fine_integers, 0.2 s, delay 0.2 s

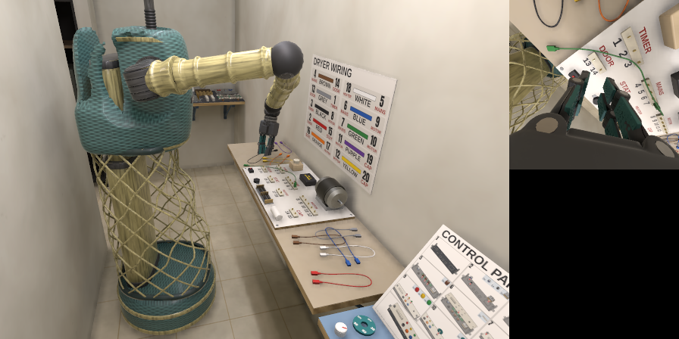R 538 24 970, -14 -20 -97, 81 -59 0, 26. Base. Camera 442 -1426 1589, 3 89 -45, 100 -2 3
53848,2424,96954,26834,13651,-3261,2631,0,0,0

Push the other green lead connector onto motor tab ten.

50176,7699,96275,21429,21599,-1344,2631,0,0,-1
